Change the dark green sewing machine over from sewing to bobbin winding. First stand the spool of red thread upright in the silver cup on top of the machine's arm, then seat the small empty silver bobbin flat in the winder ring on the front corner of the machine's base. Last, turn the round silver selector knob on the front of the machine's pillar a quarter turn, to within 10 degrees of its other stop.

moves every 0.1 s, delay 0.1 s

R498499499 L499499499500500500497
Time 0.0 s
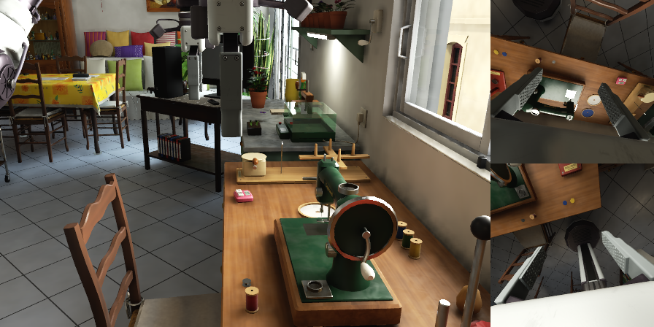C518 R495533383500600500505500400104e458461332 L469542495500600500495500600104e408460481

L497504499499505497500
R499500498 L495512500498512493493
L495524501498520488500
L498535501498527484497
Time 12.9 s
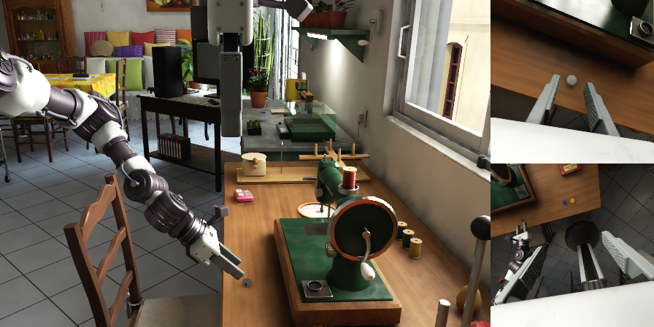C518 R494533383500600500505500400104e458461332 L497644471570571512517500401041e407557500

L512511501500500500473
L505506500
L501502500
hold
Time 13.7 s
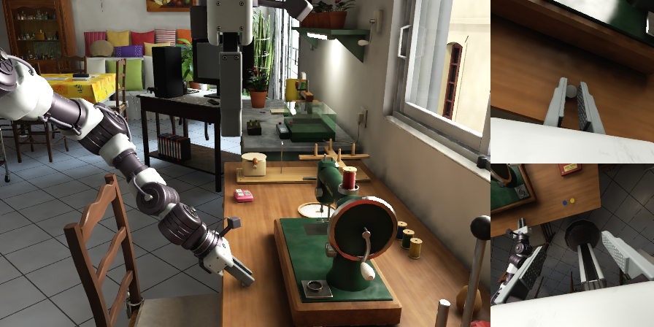C518 R494533383500600500505500400104e458461332 L503650472570570512517500402019e410562497

L507462491
L511457487
L518460479
L525467471
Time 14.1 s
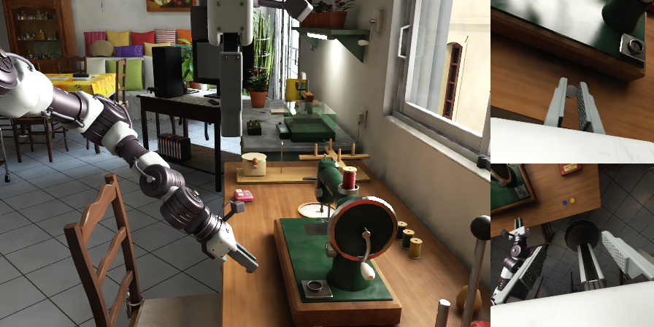C518 R494533383500600500505500400104e458461332 L506637469570570512517500402019e411557499

L531480464
L533491462
L531498464
L527499467
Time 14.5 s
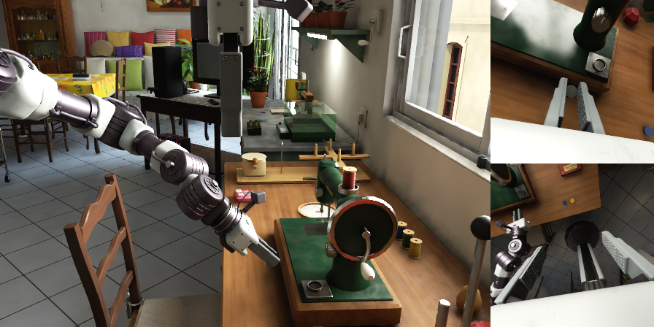C518 R495534383500600500505500400104e458461333 L519628456570571512517500401019e423560493

L519500476
L511499485
L506499491
hold
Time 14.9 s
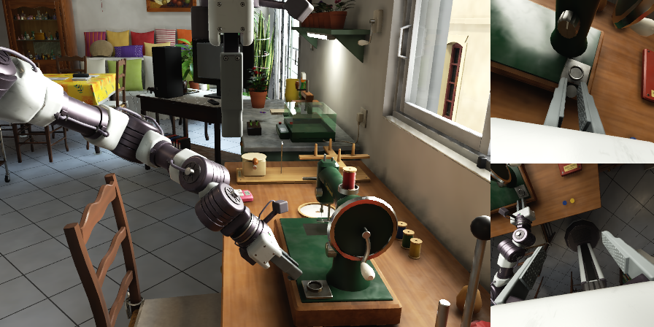C518 R495534383500600500505500400104e458461333 L528629446570571512517500402019e433565485

L500499497
L500499498
hold
L499499499
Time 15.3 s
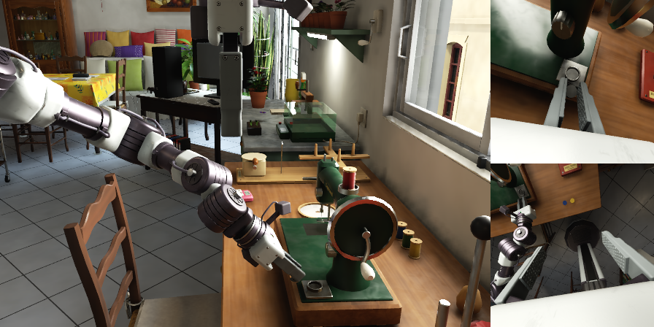C518 R494533383500600500505500400104e458461333 L529629445570570512517500402019e434565484

hold
hold
hold
L508500501501500500500
L517501502
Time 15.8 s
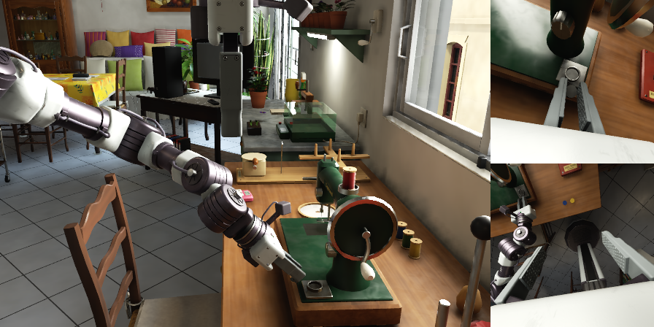C518 R494533383500600500505500400104e458461333 L529629445570571512517500402019e434565484

L523503502
L523505502
L515508502
L505509500
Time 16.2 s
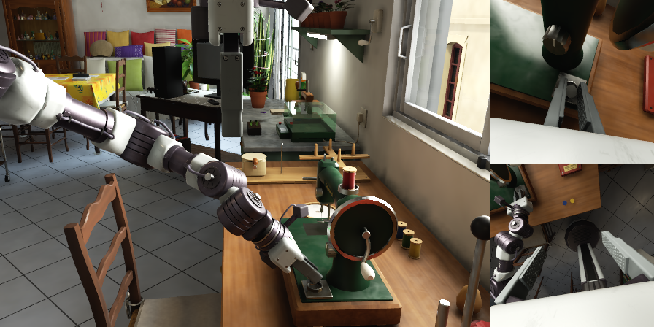C518 R495534383500600500505500400104e458461333 L539631446570571512517500402019e439566480

L499506500
L498502499
hold
hold
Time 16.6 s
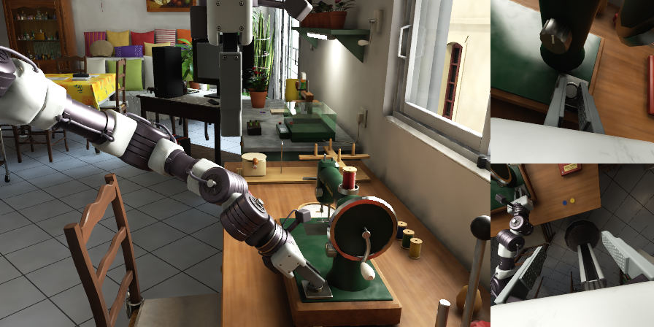C518 R494533383500600500505500400104e458461333 L539634447570570513517500402019e439567479

L499499499500500500510
L499499499
hold
hold
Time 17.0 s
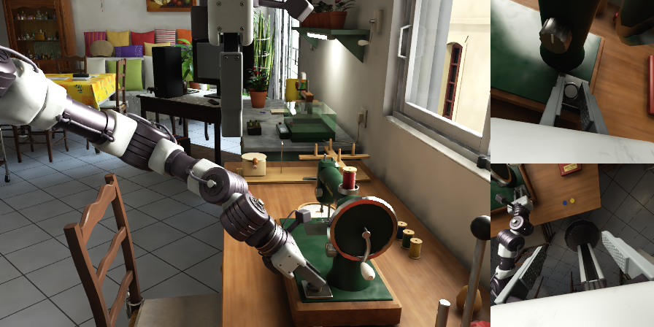C518 R495533383500600500505500400104e458461333 L539634446570571512517500402028e439567479

L498497499500500500507
L492490499499499498500
L486483499497497494507
L489482503493494487500
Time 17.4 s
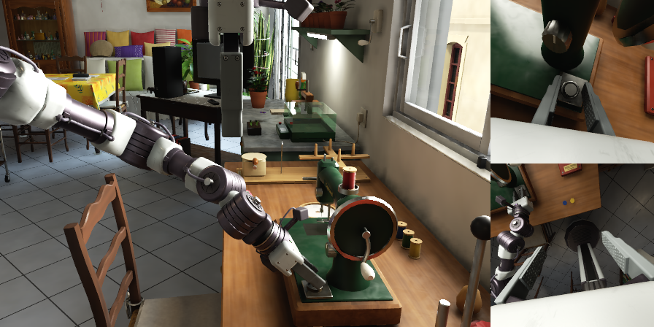C518 R495534383500600500505500400104e458461333 L537631446571569512518499402037e438567480

L497485506489492481503
L501488508486492478500
L503488509485493477503
L504488509484494476500e488516496
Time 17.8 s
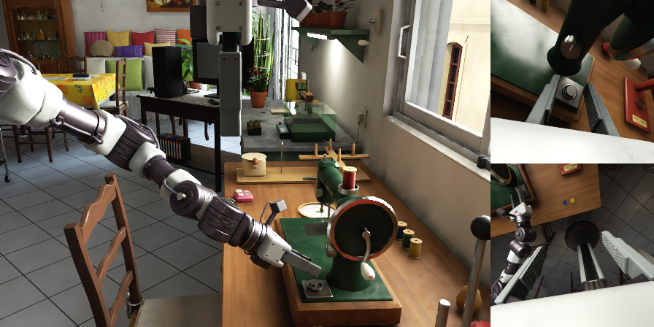C518 R494533383500600500505500400104e458461333 L536626449585551511526477406045e430568485

L504488509483495476503
L502488509482496476500
L501488509482497477503
L500489508484499480500
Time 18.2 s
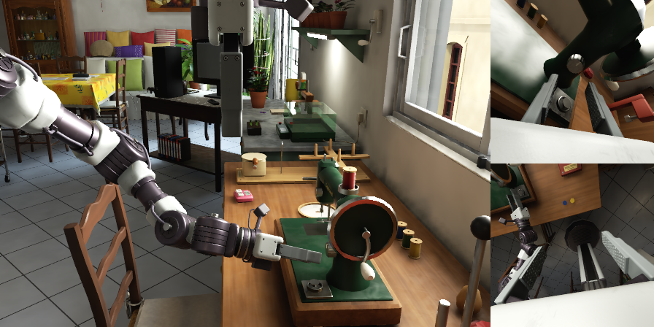C518 R495533383500600500505500400104e458461333 L537622453597523508519448417051e425575483

L500490506486500483500
L500492504490501487500
L499495501494501492500
L499497501497500496500
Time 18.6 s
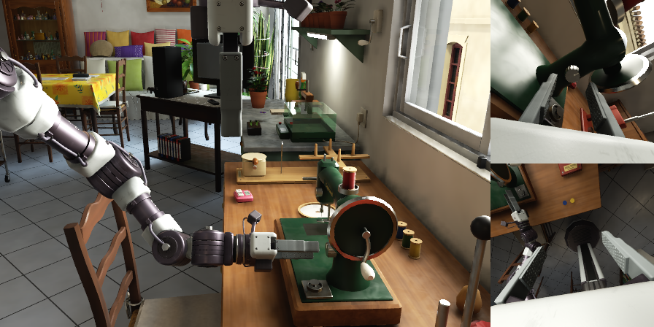C518 R495533383500600500505500400104e458461333 L538619456600503505506431428052e422582478

hold
L499498499500500499500
L499499499500500499500
hold
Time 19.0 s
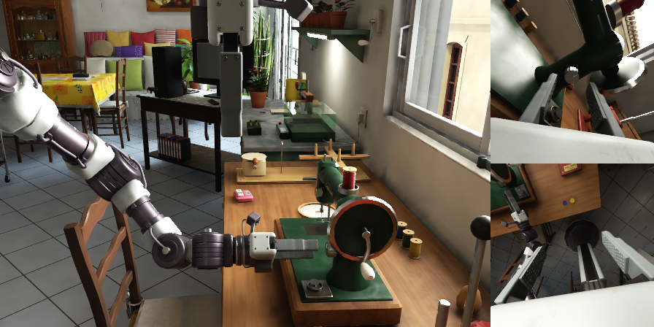C518 R494533383500600500505500400104e458461333 L538618456600500505504430429052e422583477

hold
hold
L513498500500500500497
L525498501
L525498500
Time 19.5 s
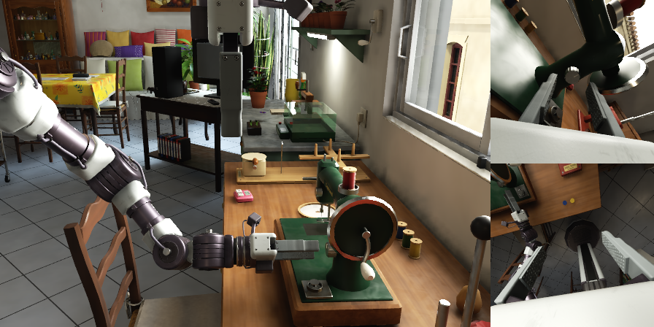C518 R494533383500600500505500400104e458461333 L540619456600500505504429429052e423584476

L516500499500500500472
L507499499
L502498500
hold
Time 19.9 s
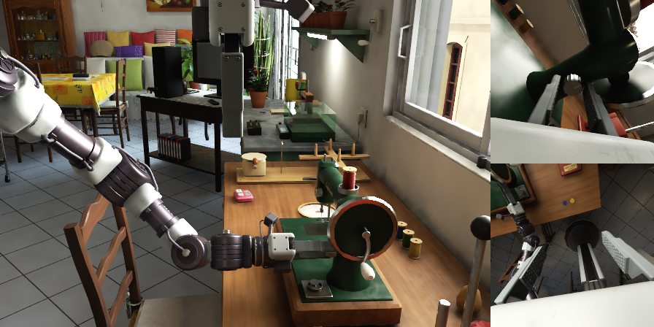C518 R495534383500600500505500400104e458461333 L548619456600500505503429429037e428584472

hold
hold
L499499499513500501500
L499499499527500501500
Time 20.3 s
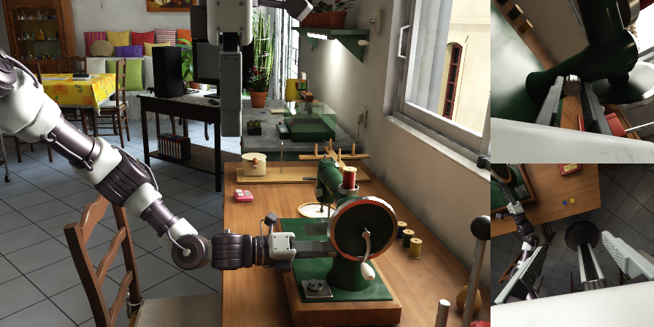C518 R494533383500600500505500400104e458461333 L548618456600500505503429429031e429584471

L499499499541500502500
L499499499550500502500
L499499500554500502500e514489500
L499499500555500501500
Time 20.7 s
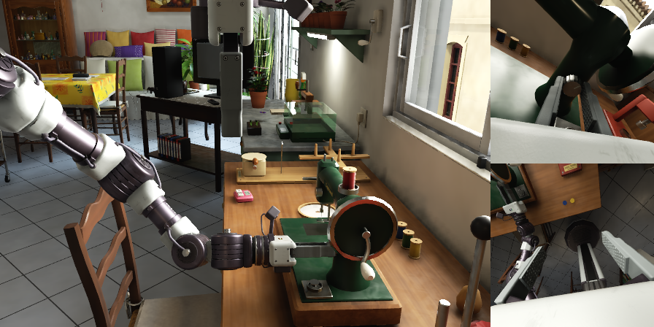C518 R495534383500600500505500400104e458461333 L548618456600500505505476403031e431581473

L499499500554500501500
L499499500550500501500
L499499500540500501500
L499499500529500501500
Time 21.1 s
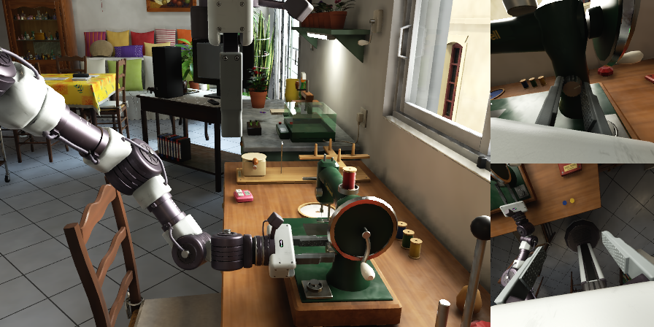C518 R495534382500600500505500400104e458461333 L548618456600500505504550413031e436577473

L499499500516500500500
L499499500506500500500
hold
hold
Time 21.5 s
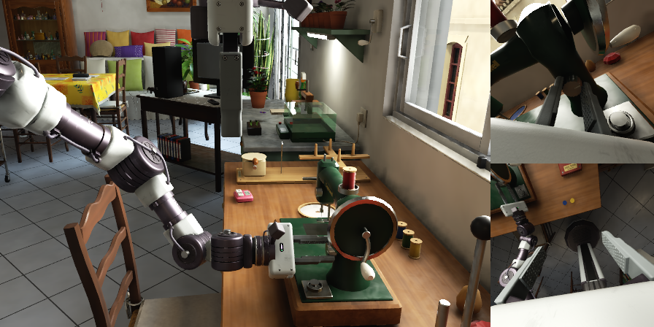C518 R494533383500600500505500400104e458461333 L548618456600500505504571430031e437576473

L499499501501500500510
hold
hold
hold
L499498498
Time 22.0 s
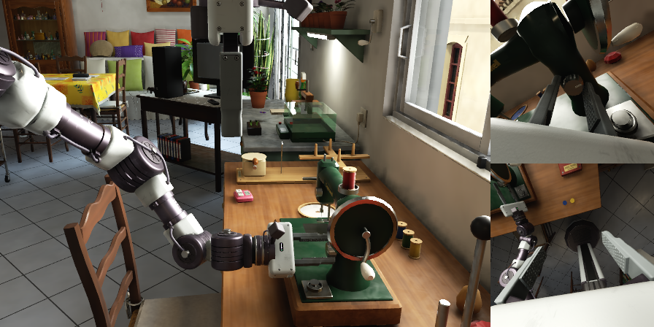C518 R495533383500600500505500400104e458461333 L548619457600500505504571430041e437576473

hold
L492498498500500500507
L480498498
L468496498498500503514
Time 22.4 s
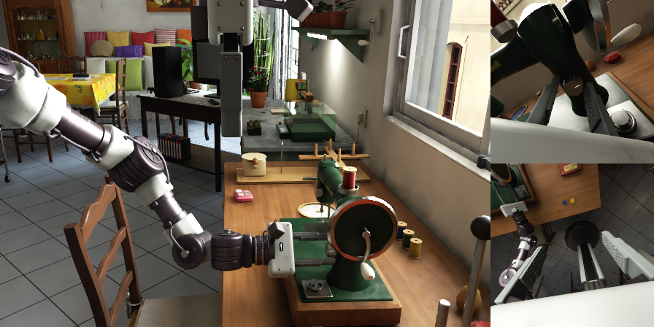C518 R495533383500600500505500400104e458461332 L547618457600500505504572430045e436576474

L459491498494499507500e482480531
L459487498491499511515
L466486498490499512500
L475487497491499510506
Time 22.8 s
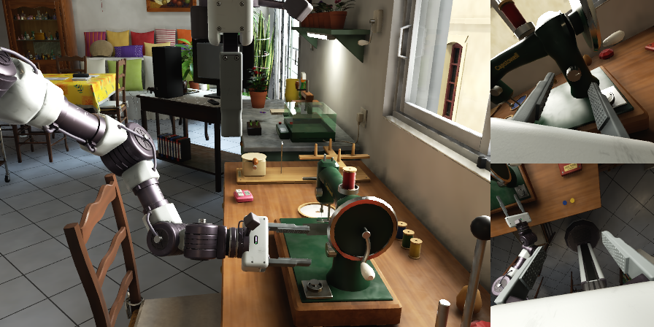C518 R494533383500600500505500400104e458461332 L532616456599510506498566425064e429569485

L482490497493499508500
L489493498496500505500
L495496499498500502500
hold
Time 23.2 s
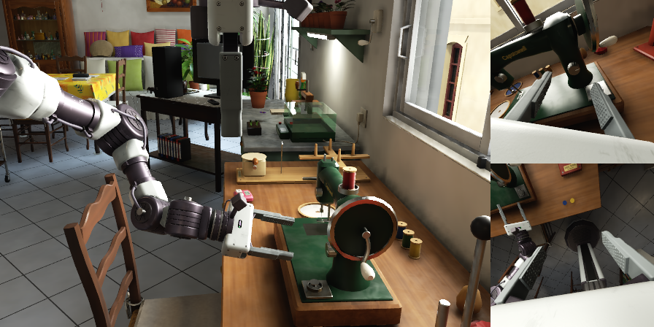C518 R495533383500600500505500400104e458461332 L524612455597522505491558419070e423562492

hold
hold
hold
hold
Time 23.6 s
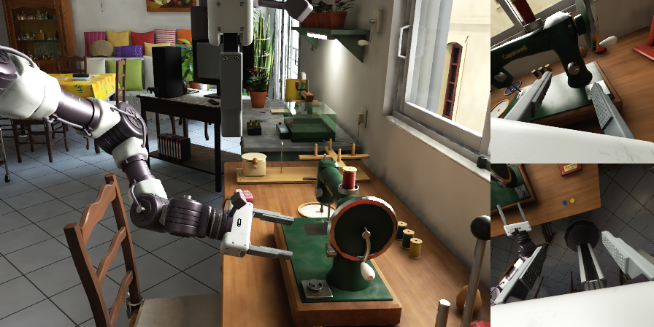C518 R495534383500600500505500400104e458461333 L524612455597523505491557418070e423561493

hold
hold
hold
hold
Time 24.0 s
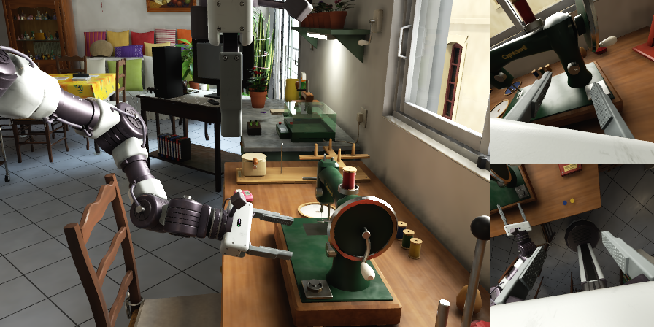C518 R494533383500600500505500400104e458461332 L524612455597523505491557418070e423561493

done
